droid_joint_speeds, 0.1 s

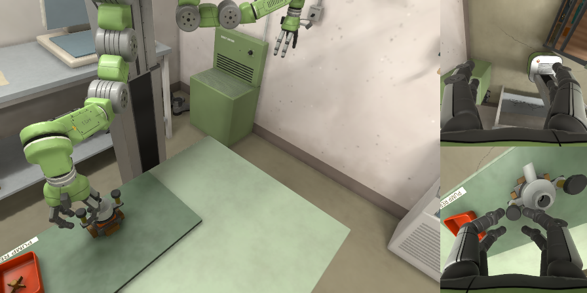R joints 62 7 30 73 124 142 10, 293 -597 123, -1 0 -100, 62 79 0, 29, tips 18 -22 147, 18 23 147, -18 22 147, -18 -22 147. L joints 39 -8 90 36 107 163 157, 418 473 287, 0 0 -100, 0 -100 0, 126, tips 18 74 147, 18 -74 147, -18 -74 147, -18 74 147. Torso joints 816. Base. Camera 775 -781 745, -35 67 -65, 85 52 8

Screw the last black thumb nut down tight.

[0.02, 0.05, -0.03, -0.04, -0.03, 0.06, 0.16, 0.94, 0.001, 0.017, 0.000, 0.000, 0.000, 0.000, 0.000, 0.000, 0.000, 0.000, 0.000, 0.000, 0.00, 0.00, 0.00, 0.00, 0.00, 0.00, 0.00, 0.00, 0.000, 0.000, 0.000, 0.000, 0.000, 0.000, 0.000, 0.000, 0.000, 0.000, 0.000, 0.000, 0.000, 0.000, 0.000, 0.00]
